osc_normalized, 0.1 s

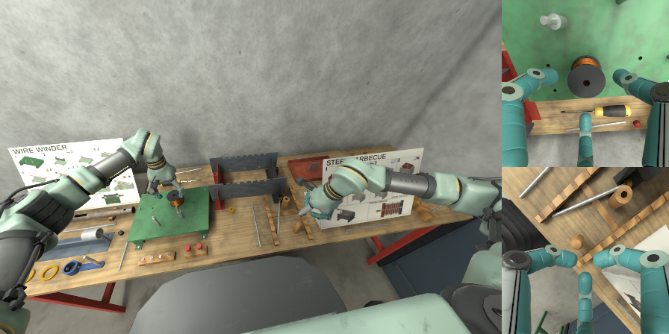R 386 -266 962, 16 22 -96, 36 -92 -15, 22, tips 0 -19 133, 17 9 132, -17 9 133. L 570 233 953, -1 0 -100, -42 91 1, 76, tips 0 46 147, 40 -23 147, -40 -23 146. Base. Camera 106 -14 1523, 68 -11 -72, -16 -99 0

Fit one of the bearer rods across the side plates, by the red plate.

[0.065, 0.042, -0.019, 0.027, -0.016, 0.127, 0.68, 0.000, 0.000, 0.000, 0.000, 0.000, 0.000, 0.000, 0.000, 0.000, 0.000, 0.000, 0.000, 0.000, 0.000, 0.000, -0.07, 0.000, 0.000, 0.000, 0.000, 0.000, 0.000, 0.000, 0.000, 0.000, 0.000, 0.000, 0.000]
